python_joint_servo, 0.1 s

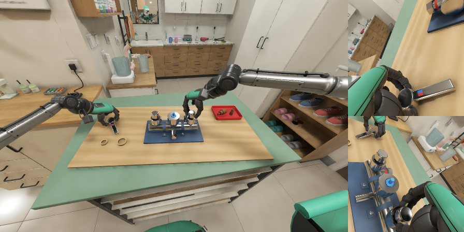R joints 116 64 -113 116 83 -47 22, 499 -178 997, 0 0 -100, 84 54 0, 30, tips 14 23 124, 25 67 126, 6 69 126, -10 43 56, -22 42 51. L joints 66 48 -63 80 80 -51 -30, 622 215 898, 16 7 -98, -63 78 -5, 38, tips 15 -19 125, 24 -72 126, 6 -72 126, -10 -40 66, -22 -39 60. Torso joints 272. Base. Head -11 36. Camera 128 -17 1333, 73 -16 -67, -19 -98 2
right.servo_j([2.031, 1.124, -1.979, 2.016, 1.449, -0.823, 0.390])
right.gripper.move(0.030)
right.move_thumb(0.014, 0.023, 0.124)
right.move_index(0.025, 0.067, 0.126)
right.move_middle(0.006, 0.069, 0.126)
right.move_ring(-0.010, 0.043, 0.056)
right.move_little(-0.022, 0.042, 0.051)
left.servo_j([1.148, 0.831, -1.101, 1.393, 1.394, -0.884, -0.526])
left.gripper.move(0.038)
left.move_thumb(0.015, -0.019, 0.125)
left.move_index(0.024, -0.072, 0.126)
left.move_middle(0.006, -0.072, 0.126)
left.move_ring(-0.010, -0.040, 0.066)
left.move_little(-0.022, -0.039, 0.060)
torso.move(0.272)
base.move(0.000, 0.000, 0.000)
head.move(-0.197, 0.635)

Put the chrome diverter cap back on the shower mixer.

right.servo_j([2.069, 1.143, -1.935, 2.008, 1.520, -0.884, 0.338])
right.gripper.move(0.052)
right.move_thumb(0.015, 0.014, 0.124)
right.move_index(0.024, 0.080, 0.125)
right.move_middle(0.006, 0.083, 0.125)
right.move_ring(-0.010, 0.041, 0.061)
right.move_little(-0.022, 0.040, 0.056)
left.servo_j([1.148, 0.831, -1.101, 1.392, 1.395, -0.884, -0.527])
left.gripper.move(0.020)
left.move_thumb(0.015, -0.022, 0.125)
left.move_index(0.024, -0.065, 0.126)
left.move_middle(0.006, -0.069, 0.126)
left.move_little(-0.021, -0.039, 0.059)
